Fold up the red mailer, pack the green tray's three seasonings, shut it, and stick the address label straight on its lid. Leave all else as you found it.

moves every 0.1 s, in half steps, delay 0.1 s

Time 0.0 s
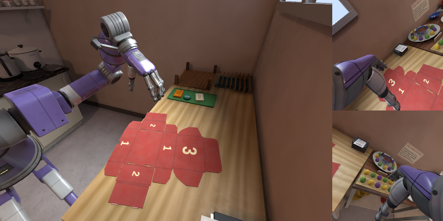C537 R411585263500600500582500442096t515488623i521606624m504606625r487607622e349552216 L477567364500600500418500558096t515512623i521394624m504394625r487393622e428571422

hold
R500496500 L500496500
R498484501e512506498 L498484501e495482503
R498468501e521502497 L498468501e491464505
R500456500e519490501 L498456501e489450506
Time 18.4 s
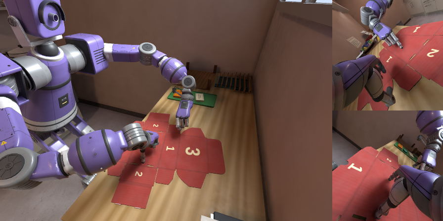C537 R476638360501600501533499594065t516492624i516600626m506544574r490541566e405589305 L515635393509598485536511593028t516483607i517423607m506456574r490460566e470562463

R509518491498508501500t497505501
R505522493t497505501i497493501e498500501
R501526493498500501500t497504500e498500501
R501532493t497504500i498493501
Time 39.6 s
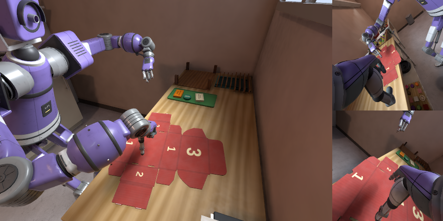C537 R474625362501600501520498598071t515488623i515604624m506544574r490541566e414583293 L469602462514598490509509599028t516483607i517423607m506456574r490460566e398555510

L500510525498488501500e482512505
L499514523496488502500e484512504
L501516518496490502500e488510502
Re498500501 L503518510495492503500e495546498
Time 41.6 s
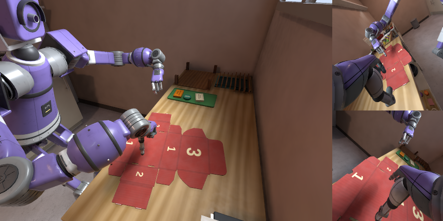C537 R474625362501600501520498598071t515488623i515604624m506544574r490541566e414583293 L482612441509598482510517598028t516483607i517423607m506456574r490460566e416578498

L514488472505508497500e527492483
L510490476505506497500e523488488
L507490480505506497500e518488490
L506492485505504497500e516490491
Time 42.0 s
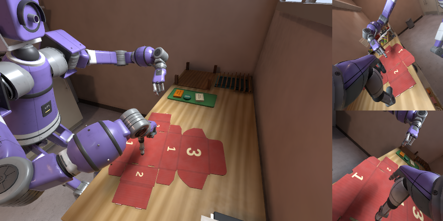C537 R474625362501600501520498598071t515488623i515604624m506544574r490541566e414583293 L485610435511598485517513598028t516483607i517423607m506456574r490460566e422576495

L506494490504502498500
L504496495
hold
L500500500
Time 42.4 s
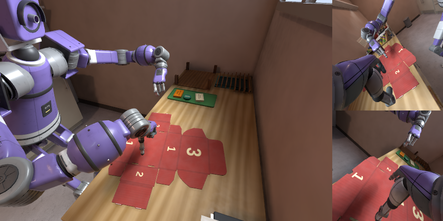C537 R474625362501600501520498598071t515488623i515604624m506544574r490541566e414583293 L486608433512599487519510598028t516483607i517423607m506456574r490460566e424575493

hold
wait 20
R499528498498498501500 L517516473
R499554498 L536532444
R499560498498498501500 L547546424
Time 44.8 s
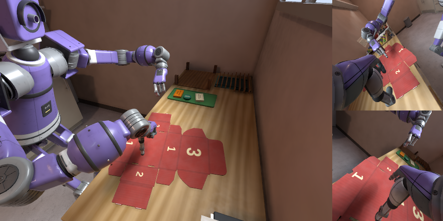C537 R474627362501600501519499598071t515488623i515604624m506544574r490541566e414584294 L488610431512598487519511598028t516483607i517423607m506456574r490460566e426576492

R501546497498498501500 L551548418
R497538499 L552550412
R500528500 L551550418
R500524500 L545558428e537512423
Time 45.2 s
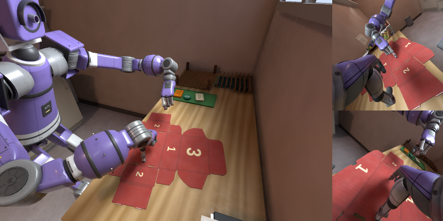C537 R474638362500600500518500598072t515488623i515604624m506544574r490541566e413589296 L498620413511599487519511598028t516483607i517423607m506456574r490460566e437582476

R499530498 L536566444
R499530498t500502501 L524562469501500497500
Rt500503501i500503499 L510554490
L504532500
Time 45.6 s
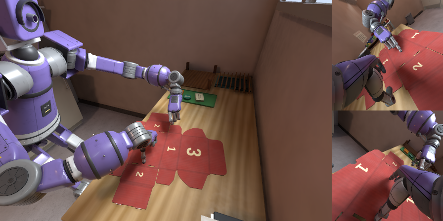C537 R474639362501600501518499598074t515485622i516604624m506544574r490541566e412589296 L505632401511599487519510598028t516483607i517423607m506456574r490460566e443585461

Rt500504501 L503512501
Ri499503499
Rt499504502i499503499
Ri499503499
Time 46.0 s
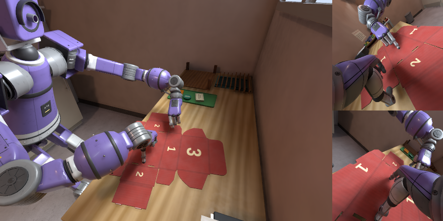C537 R474639362501600501518499598073t515486622i515605624m506544574r490541566e412589296 L506637401512598487519510598028t516483607i517423607m506456574r490460566e442587460

Rt499505502
Ri500503499 L504502500
Ri500503499 L506502499
L506502499
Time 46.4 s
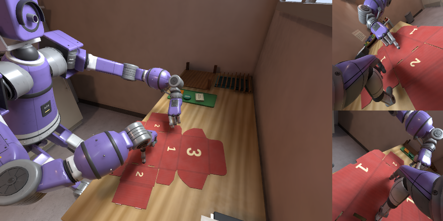C537 R474639362501600500518499598073t515486623i515605624m506544574r490541566e413589296 L506637401512598488519510598028t516483607i517423607m506456574r490460566e442587460

Rt500506502i500503499
hold
hold
Ri500503499 L504514500
L504528500
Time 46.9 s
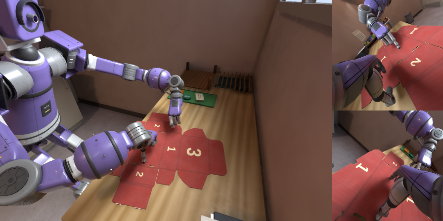C537 R474639362501600500518500598073t515487623i515606624m506544574r490541566e413589296 L506637401512598487519510598028t516483607i517423607m506456574r490460566e443587460

Ri500503499 L504530500
Rt500506502 L505522497500502500500
Rt499507502 L502514487
L500506479
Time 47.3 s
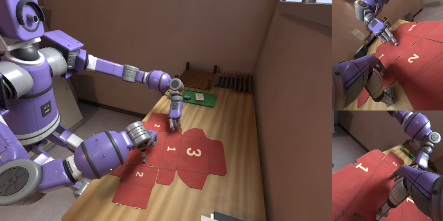C537 R474639362501600500518500598073t515487623i515606624m506544574r490541566e413589296 L506642401512598487520510598028t516483607i517423607m506456574r490460566e443588458

L500504484
L501504493
L502500495
L502494495t500499499
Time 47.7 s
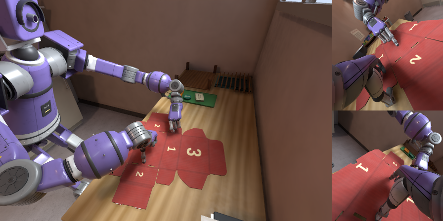C537 R474639362501600500518500598073t515487623i515606624m506544574r490541566e413589296 L506642399513598488520510598029t516484607i517423607m506456574r490460566e443589456

L502488495t500498499
Rt499508502 L501482493
L500478491
R497530499 L500474487t500497499
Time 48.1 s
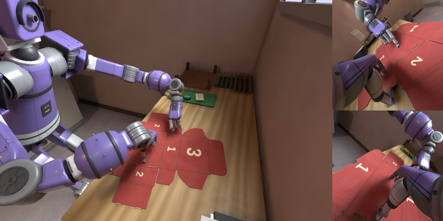C537 R474639362501600500518500598073t515487623i515606624m506544574r490541566e413589296 L506639398512598488520510598029t516484607i517423607m506456574r490460566e443588457

L498472480
Ri500502499 L498472476t501497498
L497474470t501496498
L497478465
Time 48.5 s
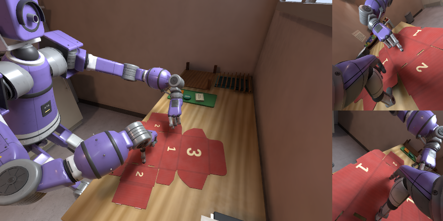C537 R474639362501600500518500598073t515487623i515606623m506544574r490541566e413589296 L506633396513598488520510598029t516484607i517423607m506456574r490460566e444586458

Rt499509503 L494482460
L492490456e508492489
Rt500510503 L493500454
Ri501501500 L493512454499500503500t501501500
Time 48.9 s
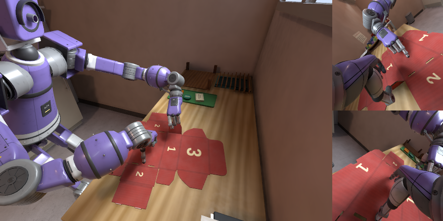C537 R474639362501600500518500598073t515487623i515607623m506544574r490541566e413589296 L504627389513598488520510598025t516480606i517423607m506456574r490460566e445584456

Ri501500500 L493524454
R499530498501498502500 L493532458t501504501
L495540462t501506502
Ri501498500 L497544465t501508502
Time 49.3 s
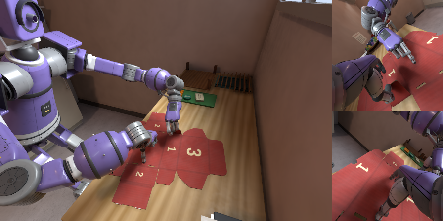C537 R474639362501600500518500598073t515488623i515607623m506544574r490541566e413589296 L503628379512598487520510597022t515477605i517423607m506456574r490460566e446584450

Ri501496501 L497544470t501508502
R497530499i501495502 L497534470
Ri501493503 L497532479t500502500
Ri501491503 L500526488
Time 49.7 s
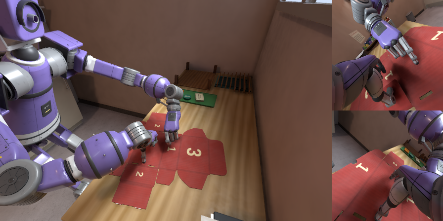C537 R475639362501600500518500598073t516487623i515607623m506544574r490541566e413589296 L501637372512599488520510598030t517485607i517423607m506456574r490460566e446588444

Ri501489503 L502518495
Ri501488503 L504504498t500500499
Ri501487504 L505480504500500509500t500499499
Rt499511503i501486504 L507450517501500515500
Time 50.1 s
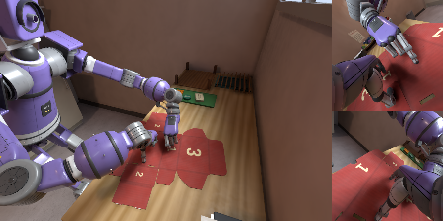C537 R475638362501600501518499598074t515486622i515605623m506544574r490541566e413589296 L501639371512598488520510598030t516485607i517423607m506456574r490460566e445589443

Rt499512503 L507430537502500517500t500499499
L505434559502500517500
Rt499513503 L500454580502500512500e500474555
L489484593e487492576
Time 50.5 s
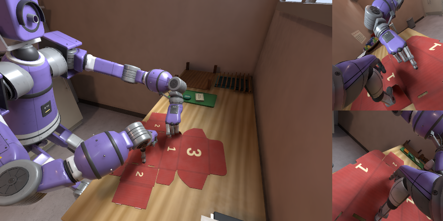C537 R475638362501600501518499598074t515486622i515604624m506544574r490541566e413589296 L501626378501599489518511598028t516483607i517423607m506456574r490460566e448583446

Rt499514504 L466510589e468514592
L443526575e457526596
Rt498515504 L426536556e449528590
Ri502487503 L420538546e444522581
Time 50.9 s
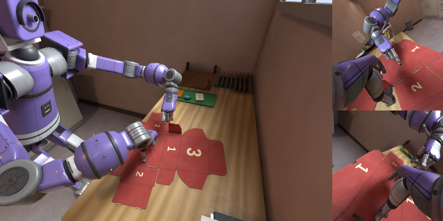C537 R475638362501600501518499598073t515486622i515604624m506544574r490541566e413589296 L493626397499599490518510598028t516483607i517423607m506456574r490460566e441584465

Rt499515504 L419542540e443516575
L419544535
Rt498516504 L425544525
L436540517
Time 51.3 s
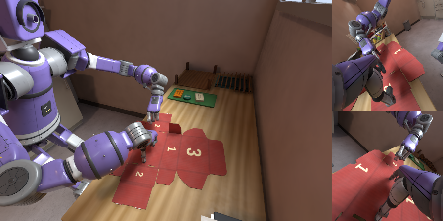C537 R475638362501600501518499598073t515486622i515604624m506544574r490541566e413589296 L475635406499599490518510598028t516483607i517423607m506456574r490460566e428588482

L451534511
Rt498517504 L467524507
L486514503
L498506501
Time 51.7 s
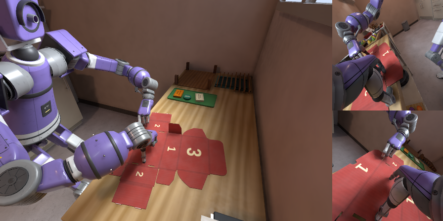C537 R475638362501600501518499598073t515487623i515604624m506544574r490541566e413589296 L463642409499599490518510598028t516483607i517423607m506456574r490460566e421589489

L502504499
Rt498517504
Lt500501500
Rt498518504
hold
Lt501501500
hold
hold
Rt498519504
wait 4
Lt502501500
hold
hold
Rt499519504
hold
hold
hold
Rt498520504
Lt501501501
hold
hold
Ri501486503 Lt500501500
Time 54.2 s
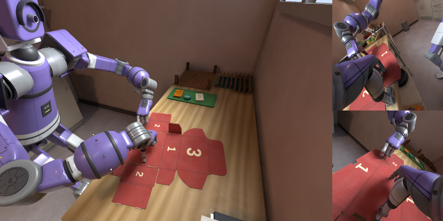C537 R475638362501600501518499598072t515487623i515605624m506544574r490541566e413589296 L462642409499599490518510598028t516483607i517423607m506456574r490460566e420589490

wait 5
L503504489
L501504481
L500504484
L502504492
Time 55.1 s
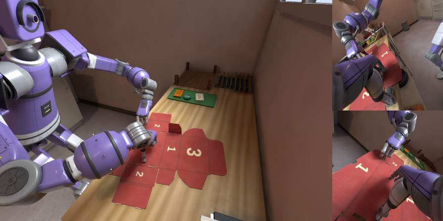C537 R474638362501600501518499598072t515487623i515605624m506544574r490541566e413589296 L462642407499599490518510598029t516484607i517423607m506456574r490460566e421590489

L504500495t500499500
L504494495
Rt499520504 L504488495
L503482494t500498499
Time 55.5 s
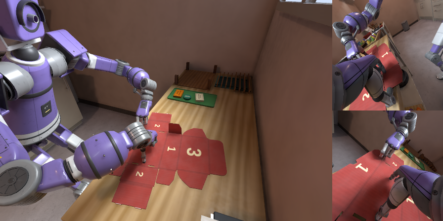C537 R474638362501600501518499598072t515487623i515605624m506544574r490541566e413589296 L462641407499599490518510598030t517485608i517423607m506456574r490460566e421590488

L501478490t500497499
L501474486t499497498
L499472482
L499472478t499496498
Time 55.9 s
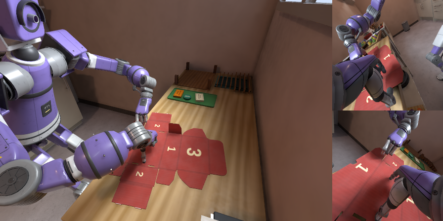C537 R475638362501600501518499598072t515487623i515605624m506544574r490541566e413589296 L462637406499599490518510598030t517485608i517423607m506456574r490460566e422588489

L498476471
Rt498520504 L497478465e519494485
Rt498519504 L497480461
L497486456t499498499
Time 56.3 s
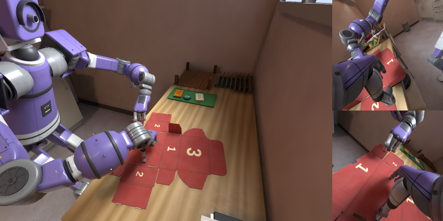C537 R474638362501600501518499598072t515487623i515605624m506544574r490541566e413589296 L461630402499599490518510598028t516483606i517423607m506456574r490460566e425587487

L496498455
Rt498518504 L496508455
L497514456t500501500
Rt498517504 L497520456
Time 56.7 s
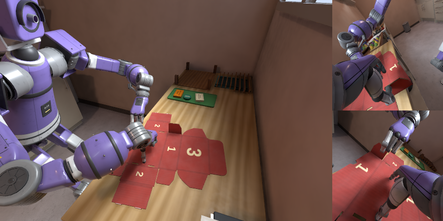C537 R474638362501600501518499598072t515487623i515605624m506544574r490541566e413589296 L459628392498599490518510598026t516481606i517423607m506456574r490460566e428589482

L496524459
L496528459t500501500
L497532465t500502500
L498534471
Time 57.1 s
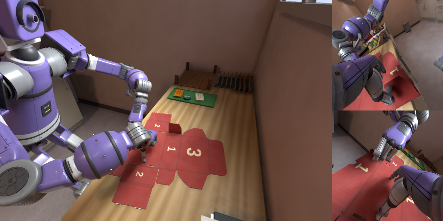C537 R474638362501600501518499598073t515487623i515605624m506544574r490541566e413589296 L458633383498599490518510598027t516482606i517423607m506456574r490460566e431593476

L498530480t500502500
L500526487
L503518494
L504504500t501501500
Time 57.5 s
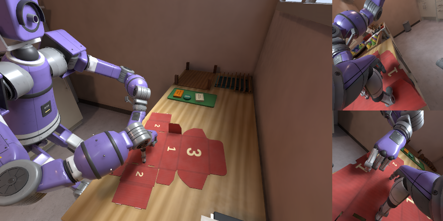C537 R474638362501600501518499598072t515487623i515605624m506544574r490541566e413589296 L457639379498599490518510598028t516483607i517423607m506456574r490460566e431596472

L504478507
L508448519
L517432539
L523434558t499500500e498456542
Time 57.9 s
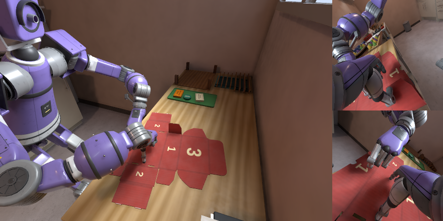C537 R475638362501600501518499598072t515487623i515605624m506544574r490541566e413589296 L457634381499599490518510598029t516484607i517423607m506456574r490460566e432594474

L533458578501494502500e483460553
L542484589501484502500t500499500e468470558
L537504580499464503500e456476561
Rt498517504 L529512562500446500500
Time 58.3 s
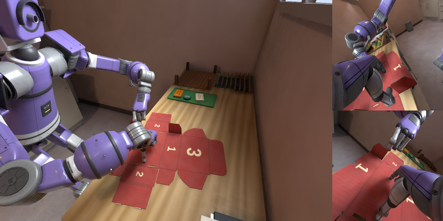C537 R475638362501600501518499598072t515487623i515605624m506544574r490541566e413589296 L463624397499599490512510599029t516484607i517423607m506456574r490460566e428586484

L524516548500436500500
L517516536500436500500
L517516532500434500500
L516518530500434500500
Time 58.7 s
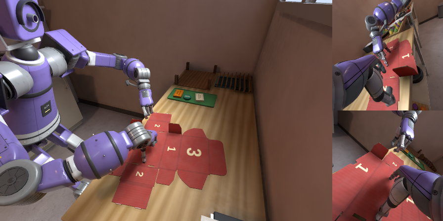C537 R474638362501600501518499598072t515487623i515605624m506544574r490541566e412589296 L468626408503599490469510594028t516483607i517423607m506456574r490460566e418581496

L516518530500434500500
L516518530500436500500
L517522532500434500500
L516526530500438500500
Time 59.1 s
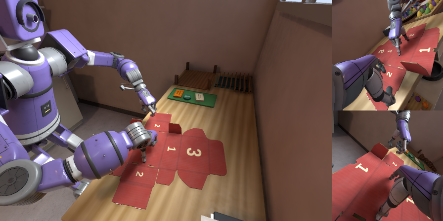C537 R474638362501600501518499598072t515487623i515605624m506544574r490541566e412589296 L471630415508599493428511568028t516483607i517423607m506456574r490460566e412582499

L513534520500454500500
L509540513500472500500
L507528505
Ri502487504
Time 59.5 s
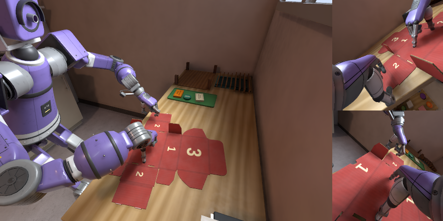C537 R474638362501600501518499598072t515487623i515605624m506544574r490541566e412589296 L473637420510599495409511540028t516483607i517423607m506456574r490460566e410587498

L502504499
hold
Ri502487503
R496530497 L504504500
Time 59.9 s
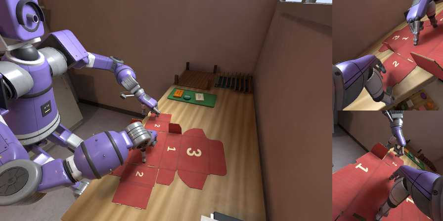C537 R475638362501600501518499598072t515487623i515604624m506544574r490541566e413589296 L473638420510599496409511539028t516483607i517423607m506456574r490460566e409588498

R492530498499494503500 L504520500501498502500
R488530500499490503500t498516503 L504532500
R488530500 L512524498500500500500
L522510495
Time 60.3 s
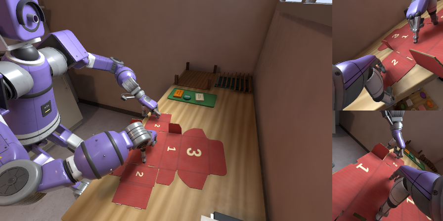C537 R474638362501600501516499599072t515487623i514604624m506544574r490541566e412589296 L474641420509599496408510538028t516483607i517423607m506456574r490460566e409590497

Rt499517504 L519504497
hold
Rt500517504i505488503 L508496498499500498500t499499499
Rt501517504i506488504 L508488498499500494500
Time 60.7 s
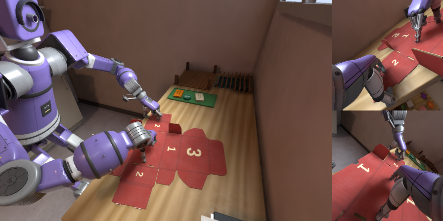C537 R474638362502600501516499599072t514487623i513604624m506544574r490541566e412589296 L476642420509599496408510538029t517484607i517423607m506456574r490460566e410591496

L507480496496500489500t499498499
L504476495494500485500t498497499
Rt501517504i506488503 L505472493492500481500e491488512
L504470491492500481500t499497498e491490512
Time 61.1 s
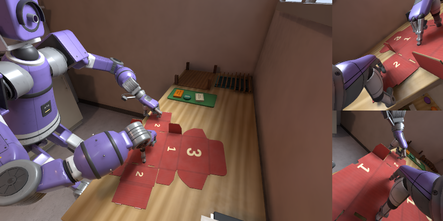C537 R474638362502600501516499599071t514487623i514603624m506544574r490541566e412589296 L476638419516599494409517538030t516485608i517423607m506456574r490460566e409590497

Ri506489503 L504470491496502480500
Rt501517504 L503472489500502475500t500496498
Ri505488503 L502472487504500473500
Ri505488503 L501472486504502473500
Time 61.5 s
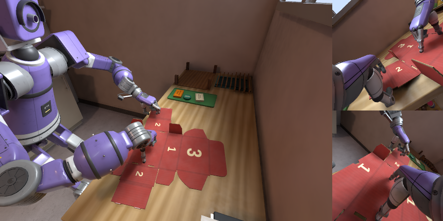C537 R474638362502600501516499599071t515488623i515603624m506544574r490541566e412589296 L476632418531595491413532538029t515484607i517423607m506456574r490460566e406589499

L498472483508502477500t501501500
L497472479513500482500t501502501
L496470472515502482500
L494472469518502483500
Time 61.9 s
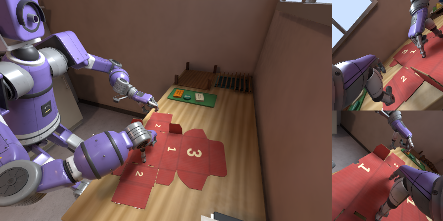C537 R474638362502600501516499599071t515488623i516603624m506544574r490541566e412589296 L476625414547588496420544541027t516482606i517423607m506456574r490460566e406593496

Rt501516504 L493472463522502486500
L494474455524500489500
L494480451525500491500
R490532499497496504500 L493486449525500491500e541534432
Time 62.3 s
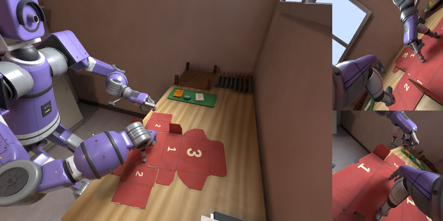C537 R474638362502600501516499599071t515488623i516603624m506544574r490541566e412589296 L475619407556582509426546549028t516483607i517423607m506456574r490460566e412601487

L493490454524500489500e537528434
Rt501515503i504488503e498504501 L492494456522500490500e529526436
Rt501514503 L493500463517500493500e521520447
L496502472511500496500
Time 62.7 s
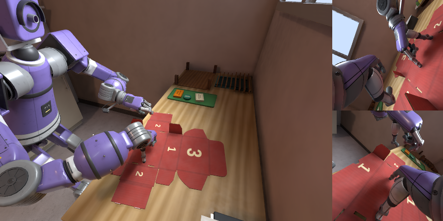C537 R474638362502600501516499599071t515488623i516603624m506544574r490541566e413589296 L473616397562575523429542557028t516483607i517423607m506456574r490460566e420608473

L499502482508500498500
L499502489
L487502498
L479502503
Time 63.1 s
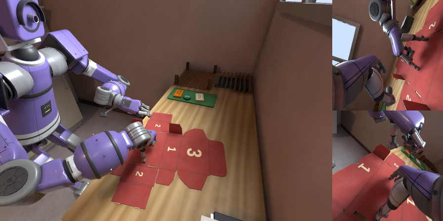C537 R474638362502600501515499599071t515488623i516603624m506544574r490541566e413588295 L472616393564572528430540559028t516483607i517423607m506456574r490460566e422610467

L486502503
Rt502514503 L496502502
Rt502513503
Rt502512503
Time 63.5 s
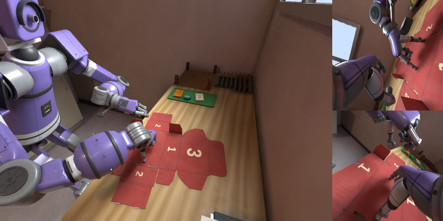C537 R474638362502600501515499599071t515488623i516603624m506544574r490541566e413588295 L469616393564572528430540559028t516483607i517423607m506456574r490460566e421611467

Rt501511503
hold
hold
Rt501511503
hold
Ri503488503
hold
hold
hold
Rt502510503i504489503
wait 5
Rt501511503
hold
hold
Rt502511503
L503500505
